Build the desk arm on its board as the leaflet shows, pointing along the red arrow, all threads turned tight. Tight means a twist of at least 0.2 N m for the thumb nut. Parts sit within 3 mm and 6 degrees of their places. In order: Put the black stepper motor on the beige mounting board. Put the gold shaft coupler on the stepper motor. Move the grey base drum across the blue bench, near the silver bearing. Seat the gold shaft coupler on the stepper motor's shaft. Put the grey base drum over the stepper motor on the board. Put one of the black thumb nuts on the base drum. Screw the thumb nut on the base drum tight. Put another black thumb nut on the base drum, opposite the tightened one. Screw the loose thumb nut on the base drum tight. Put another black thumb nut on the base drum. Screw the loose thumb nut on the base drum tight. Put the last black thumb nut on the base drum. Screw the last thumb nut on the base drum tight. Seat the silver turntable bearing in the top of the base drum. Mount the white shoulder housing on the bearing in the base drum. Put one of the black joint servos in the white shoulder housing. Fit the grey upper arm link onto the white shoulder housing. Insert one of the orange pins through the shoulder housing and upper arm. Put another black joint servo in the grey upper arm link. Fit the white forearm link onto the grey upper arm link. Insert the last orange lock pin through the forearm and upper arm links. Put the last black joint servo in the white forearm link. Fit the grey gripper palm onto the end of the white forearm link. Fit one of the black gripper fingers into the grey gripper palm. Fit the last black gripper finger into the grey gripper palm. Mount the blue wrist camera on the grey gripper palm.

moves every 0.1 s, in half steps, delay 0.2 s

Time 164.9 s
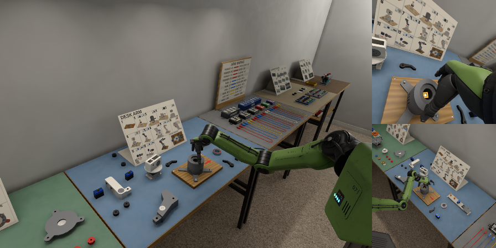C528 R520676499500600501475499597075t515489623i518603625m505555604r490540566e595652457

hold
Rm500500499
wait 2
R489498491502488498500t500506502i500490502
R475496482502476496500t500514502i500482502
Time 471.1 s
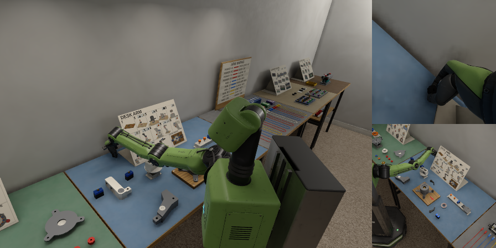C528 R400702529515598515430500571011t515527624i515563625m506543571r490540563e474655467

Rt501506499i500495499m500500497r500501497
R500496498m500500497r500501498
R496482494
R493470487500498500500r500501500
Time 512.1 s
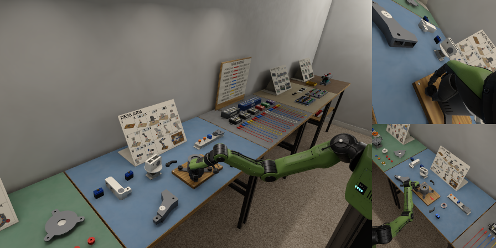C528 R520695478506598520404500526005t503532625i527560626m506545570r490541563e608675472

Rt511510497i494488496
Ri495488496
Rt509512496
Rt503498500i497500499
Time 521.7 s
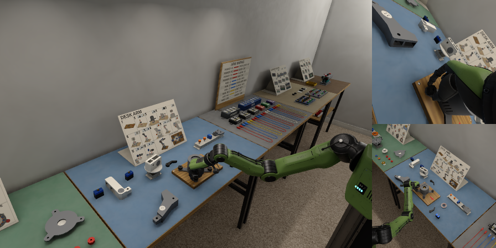C528 R520696478506598520404500527003t503534625i528560626m506545570r490541563e608675472

Rt512509497i493490495
Rt512510497i493489496
Rt511512497i495488496
hold
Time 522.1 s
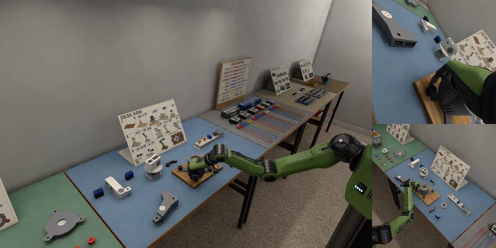C528 R520696478506598520404500526008t507530624i522563626m506545570r490541563e608675471

Rt504499500i497500500
Rt503495500i499503500
Rt502495500i500504500
Rt497497499i504502499
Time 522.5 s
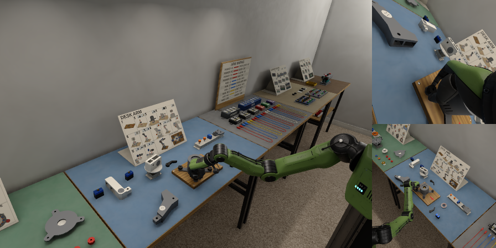C528 R520696478506598520404500526011t513529625i516564626m506545570r490541563e608675472

Rt490500500i509499500
Rt485505500i513495500
Rt487507500i513493500
Rt494509499i506492499
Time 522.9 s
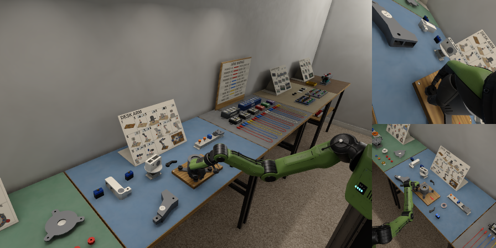C528 R520696478506598520404500526017t513524624i518568626m506545570r490541563e608675472

Rt503511499i499490498
Rt509513499i493488497
Rt511508500
Ri494490497
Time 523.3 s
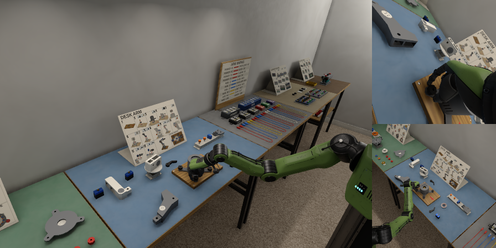C528 R520696478506598520404500526004t500533624i531559625m506545570r490541563e608675472

Rt510507499i494490497
Rt511507498i494490496
Rt511508498i493490496
Rt512509497i493490495
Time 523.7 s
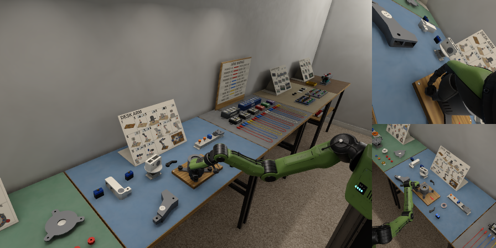C528 R520695478506598520404500526004t503533625i528560626m506545570r490541563e608675472

Rt512510497
Rt512511497i495488496
Ri496487496
Rt506499500i496500500
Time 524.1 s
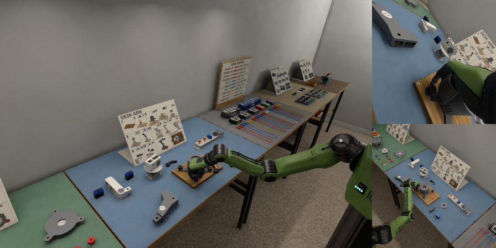C528 R520696478506598520404500526009t508530624i521563626m506545570r490541563e608675471

Rt504496500i498501500
Rt503494500i500503500
Rt500496499i502503499
Rt492499499i507501499
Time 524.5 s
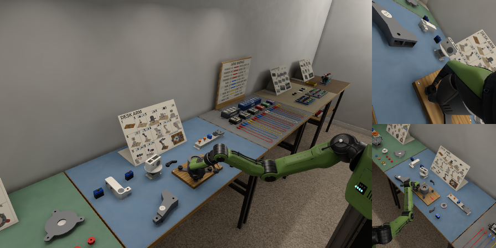C528 R520695478506598520404500526013t514527625i515566626m506545570r490541563e608675472

Rt486503500i512497500
Rt485507500i514493500
Rt491508500i509492500
Rt500510500i502491499
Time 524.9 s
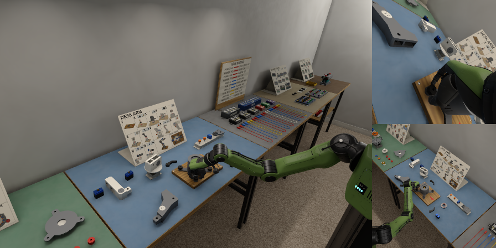C528 R520695478506598520404500526016t508525624i522567626m506545570r490541563e608675472

Rt507512499i495489497
Rt510513499i493487496
Rt511507500i494490497
Rt511507499i494490497
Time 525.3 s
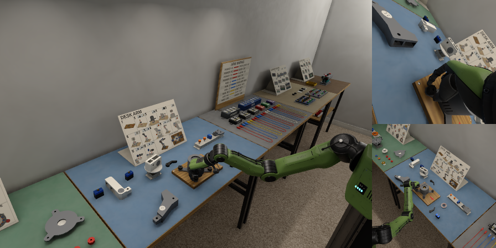C528 R520696478506598520404500526003t501534624i530559626m506545570r490541563e608675472

Ri493491496
Rt511508498i493490496
Rt512509497i493490495
Rt512510497i493489496
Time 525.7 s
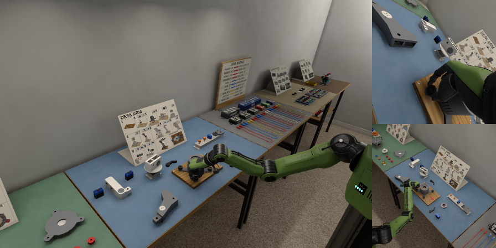C528 R520695478506598520404500526005t504532625i528560626m506545570r490541563e608675471

Rt512511497i494488496
Rt510512496i495487496
Rt508512496
Rt502497500i497500499
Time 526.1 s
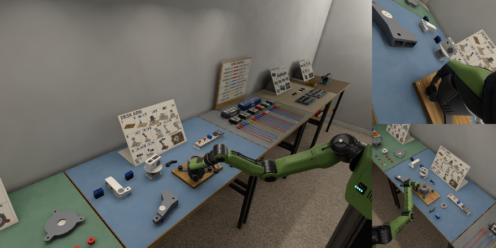C528 R520696478506598520404500526010t511529625i519564626m506545570r490541563e608675471

Rt500494500i499503499
Rt499494500i500504499
Rt495497500i505502500
Rt489501500i511499500
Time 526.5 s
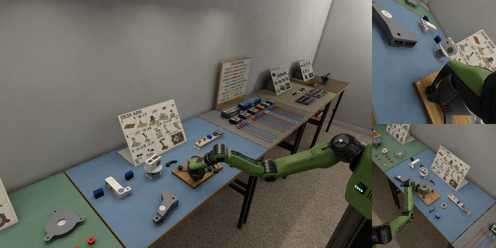C528 R520696478506598520404500526013t515527624i515566626m506545570r490541563e608675471

Rt485506500i514494500
Rt487508500i512493500
Rt495509500i504492500
Rt505511499i497489498
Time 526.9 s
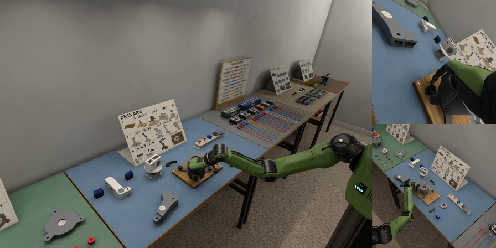C528 R520695478506598520404500527015t505526624i525566626m506545570r490541563e608675472

Rt510513499i493487497
Rt511508500i494490497
Rt510506500
Rt511507499i494491497
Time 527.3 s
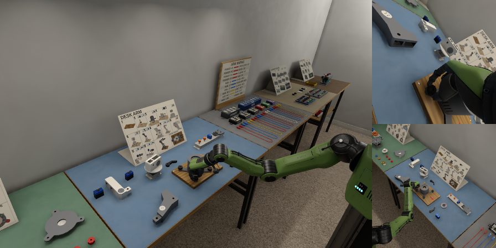C528 R520696478506598520404500526001t501535624i529558626m506545570r490541563e608675472

Rt511507498i494491496
Rt511508497i493491495
Rt511508497i493490496
Rt511509497i494489496
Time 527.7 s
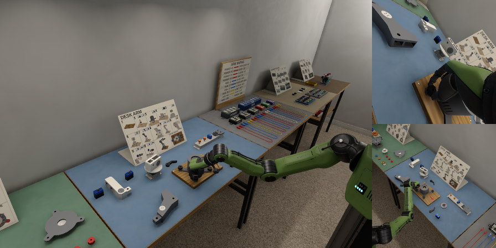C528 R520695478506598520404500526004t505533625i526560626m506545570r490541563e608675472

Rt511511497i496488496
Ri497487496
Rt504498500i497500499
Rt502495500i498503500
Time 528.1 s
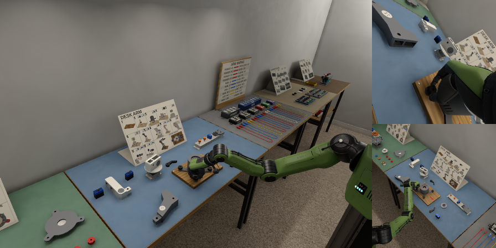C528 R520696478506598520404500526009t510530624i519564626m506545570r490541563e608675471

Rt502494500i500504500
Rt498496500i503503500
Rt491499500i508500500
Rt486504500i513496500
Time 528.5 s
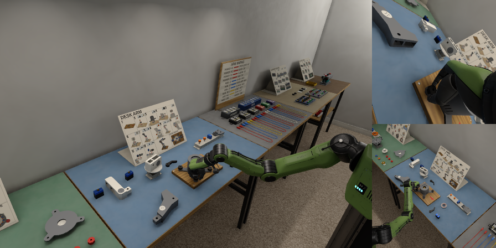C528 R520696478506598520404500526015t515526624i515566626m506545570r490541563e608675471

Rt486507500i513493500
Rt492508499i507492499
Rt501510499i500491498
Rt508513499i494488497
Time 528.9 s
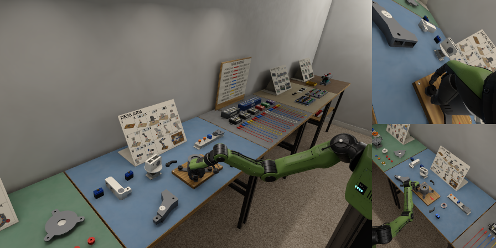C528 R520696478506598520404500526012t502527625i528564626m506545570r490541563e608675472

Rt510512499i493488497
Rt510507500i494491498
Ri495491497
Rt511506498i495491496
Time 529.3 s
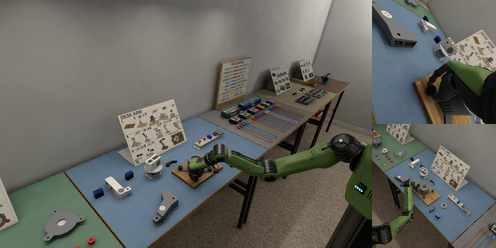C528 R520695478506598520404500526001t502535624i528558626m506545570r490541563e608675472

Rt511507498i494491496
Rt512508497i493491495
Rt512509497i494490496
Ri495489496
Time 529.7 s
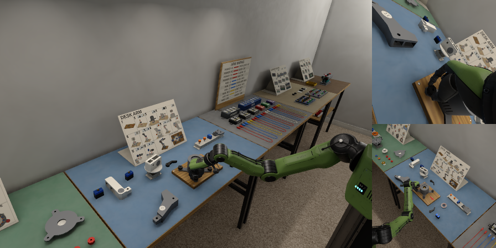C528 R520695478506598520404500526005t505532624i525560626m506545570r490541563e608675472

Rt510511497i496488496
hold
Rt504508498i499490497
Rt502500499i499499499
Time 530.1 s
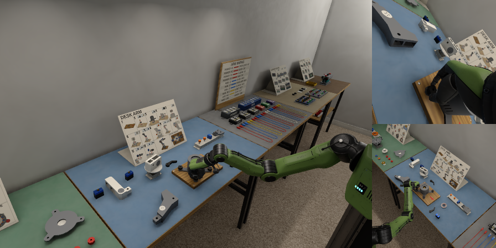C528 R520696478506598520404500526009t512530624i518564626m506545570r490541563e608675471

Rt502494500i499504500
hold
Ri500503500
hold
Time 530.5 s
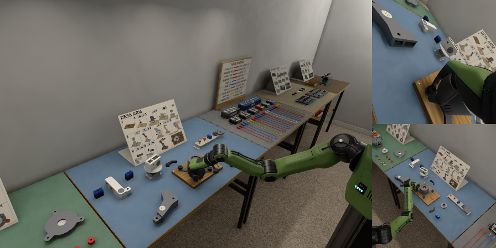C528 R520696478506598520404501526012t514528624i515565626m506545570r490541563e608675471

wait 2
Ri500501500m500500502r500500501
Rt500501500r500499503
Rm500500502r500499503
Rt500505500i500494500m500499503
Rt500505500m500499502
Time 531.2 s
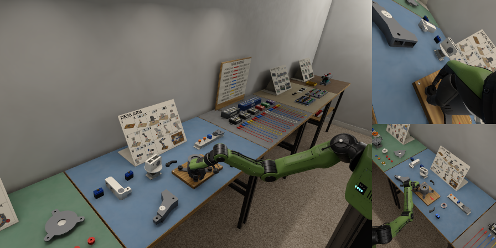C528 R520696478506598520404500527018t515524624i515569626m506545572r490541564e608675472

Rt500505500i500493500
Rt500505500i500498499
Rt500503499i500494498
Rt500507498i501490497m500500498r500500498
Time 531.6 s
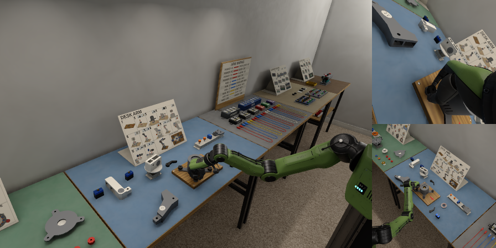C528 R520695478506598520404500527011t515528625i515565626m506544574r490540566e608675472

Rt501510497i502486496m500500497r500500497
Rt501511497m500500497
Rm500500497r500500497
Rm500500497r500500497
Rm500500497
Rm500500497r500500497
hold
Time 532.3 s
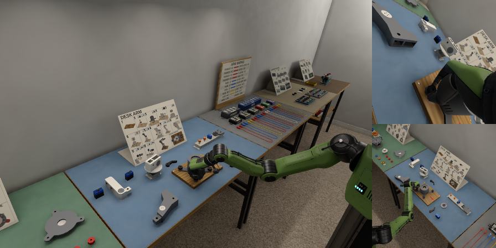C528 R520696478506598520404500527010t515529624i515564626m506544570r490540562e608675472

Rm500500497r500501497
hold
Rm500500497r500501498
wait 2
Rt500510497m500501498r500502499
hold
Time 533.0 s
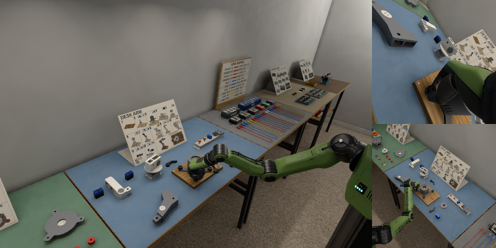C528 R520696478506598520404500527010t515529624i515564626m507544565r490541557e608675472

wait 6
R502498498
hold
hold
Rt501512497i502488497
Rt500501499i500499499m500500502r500500501
Rt500495500i500505500r500499502
Rt496495500i503504500m500500503r500499503
Rt491498500i509501500m500500503
Rt486504500i513496500r500500502
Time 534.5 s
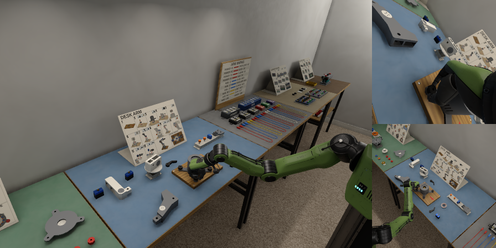C528 R520696478506598520404500527014t515527624i515567625m507545564r490543557e609675472

Rt486507500i513493500r500500502
Rt493508500i507492500m500500501
Rt502510500i499490499
Rt509513499i494487497m500499501
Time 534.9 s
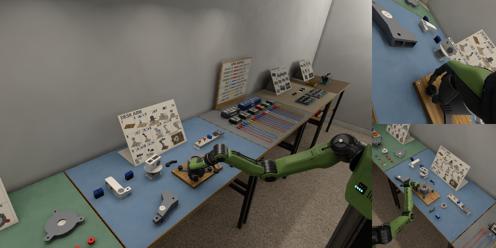C528 R520695478506598520404500526009t500530624i530563626m507545567r490542560e608675472

Rt510512498i493487496r500500501
Rt510507499i494490496m500500501
Rt511507499
Rt511507498i493491496m500500501
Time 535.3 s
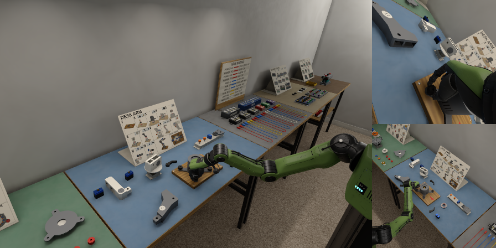C528 R520695478506598520404500527001t502535624i529559626m507544568r490542561e608675472

Rt512508498i493491496
Rt513509497i493490496
Rt513510497i494489496
Rt512511496i495488495
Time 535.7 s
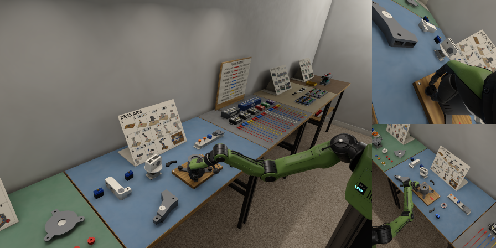C528 R520695478506598520404500526006t506532624i523562626m507544569r490542561e608675471

Ri496487496
Rt509513496
Rt504497500i498501500
Rt503495500i499503500
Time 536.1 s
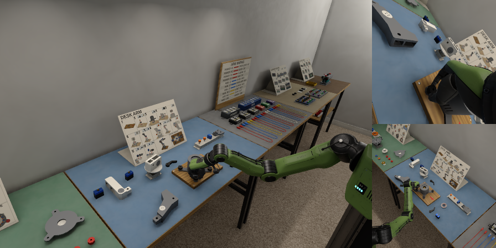C528 R520696478506598520404501526009t514530624i516565626m507544569r490542561e608675471

Rt500495500i501503499
Rt493497500i506501499
Rt486502500i512498500
Rt484506500i515494500
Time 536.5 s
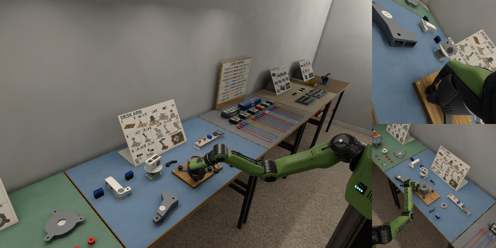C528 R520695478506598520404500526015t516526624i515568626m507544569r490542561e608675472

Rt489508500i510492500
Rt498510500i503491499
Rt506512499i495489498
Rt510513498i493487496
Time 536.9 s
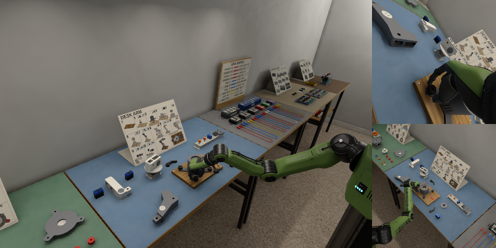C528 R520695478506598520404500527007t500531624i531561626m507544569r490542561e608675472

Rt511508499i494490497
Ri494490497
Rt511507498i494490496
Rt511508498i493490496
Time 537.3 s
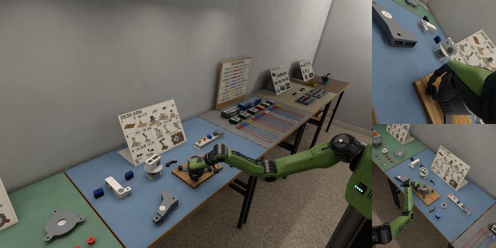C528 R520695478506598520404500527002t503535624i528560626m507544569r490542561e608675472

Rt512509497i493489495
Rt513510497i494489496
Rt513511496i495488495
Ri496487496
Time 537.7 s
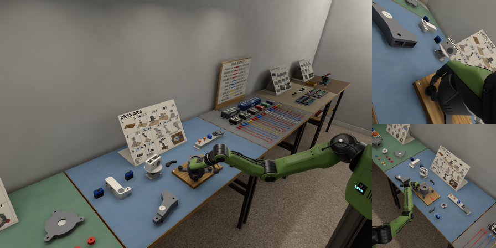C528 R520695478506598520404500526007t506532624i523563626m507544569r490542561e608675471

Rt510513496
Rt504499500i497500500
Rt503496500i498503500
Rt501495500i499503499
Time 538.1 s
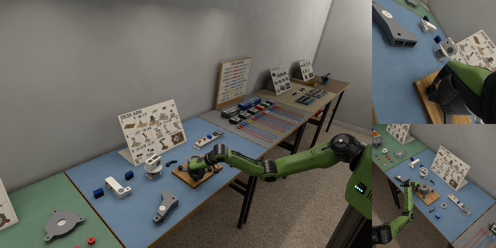C528 R520696478506598520404500526010t515530624i516565626m507544569r490542561e608675471

Rt496497500i503502499
Rt489500500i510499500
Rt484505500i514495500
Rt486507500i513493500
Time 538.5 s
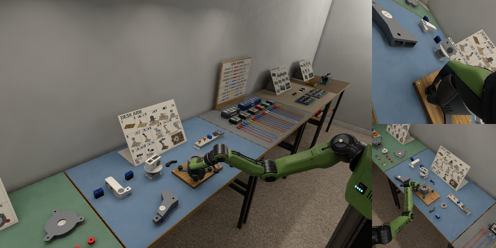C528 R520695478506598520404500526016t514525624i516568625m507544569r490542561e608675472

Rt494509500i506492499
Rt503511499i498490498
Rt510513499i494487497
Rt512508499i494489497
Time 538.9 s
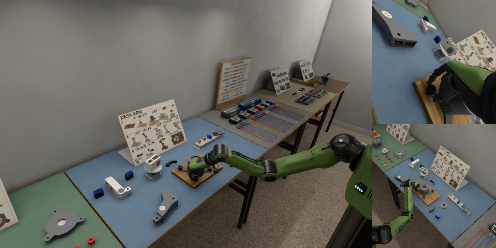C528 R520695478506598520404500527005t499533624i530561625m507544569r490542561e608675472

Ri494490497
Rt511507498i494490496
Rt511508498i493490496
Rt512509497
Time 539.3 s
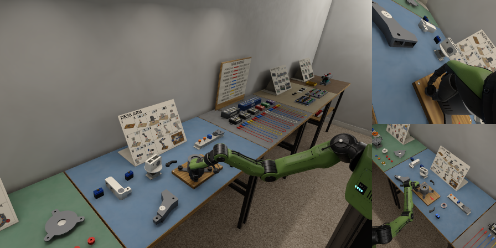C528 R520695478506598520404500527003t503534624i528560626m507544569r490542561e608675472

Rt512510497i493489496
Rt513511496i494488495
Rt512512496i494487495
Rt511513496i497486496
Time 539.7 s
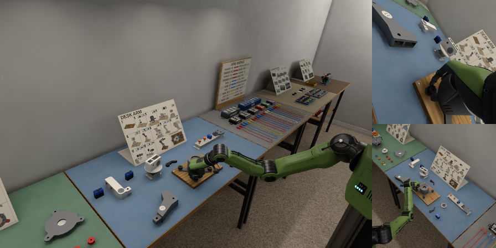C528 R520695478506598520404500526008t507531624i522563626m507544569r490542561e608675471

Rt506500500i497499500
Rt504497500i499501500
Rt503495500i500503499
Rt500496500i502502499
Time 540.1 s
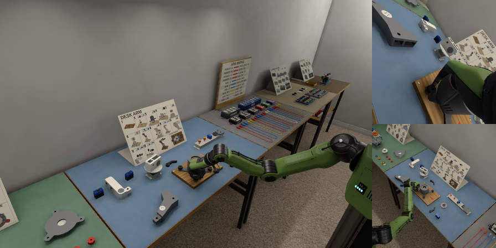C528 R520695478506598520404500527010t514530624i515566626m507544569r490542561e608675472

Rt492499500i507500499
Rt486503500i513496500
Rt484507500i514493500
Rt490508500i509492500
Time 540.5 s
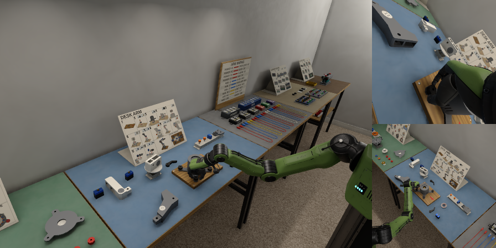C528 R520695478506598520404500526016t512525624i519568626m507544569r490542561e608675472

Rt500510500i501491499
Rt508512499i495488497
Rt510512498i493487496
Rt511508499i494490497
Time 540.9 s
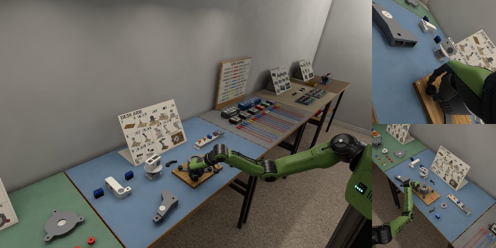C528 R520695478506598520404500526003t501534624i530559626m507544569r490542561e608675472

Ri494491497
Rt511508498i493491496
Rt512509498i493490496
Rt512510497i493490496
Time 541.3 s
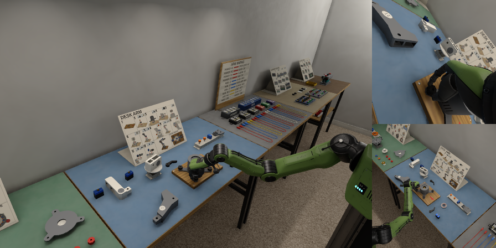C528 R520695478506598520404500526004t504533625i527560626m507544569r490542561e608675471

Rt512511496i494489495
Rt511512496i495488496
hold
Rt508512496i499486496
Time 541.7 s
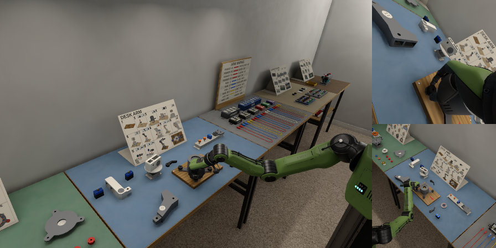C528 R520696478506598520404500526008t511531624i519564626m507544569r490542561e608675471

Rt503497500i498500500
Rt502494500i498503499
hold
Rt494497500i504502499
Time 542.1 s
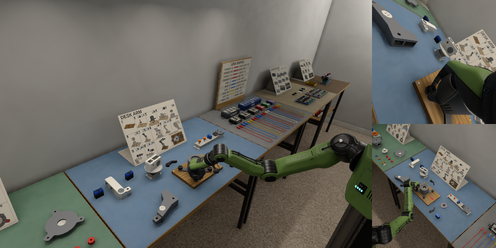C528 R520695478506598520404500526011t516529624i515566626m507544569r490542561e608675472

Rt488501500i511499500
Rt484506500i515495500
Rt488508500i512492500
Rt496509499i504491499
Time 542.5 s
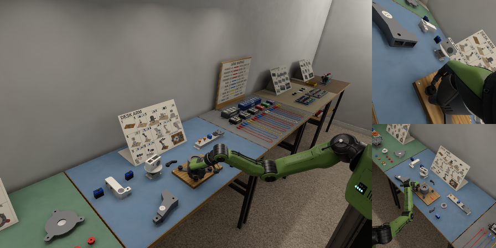C528 R520695478506598520404500526016t511525624i519568625m507544569r490542561e608675472

Rt505511499i497489498
Rt509513499i493487497
Rt511508500i494490498
Rt510507499i494491497
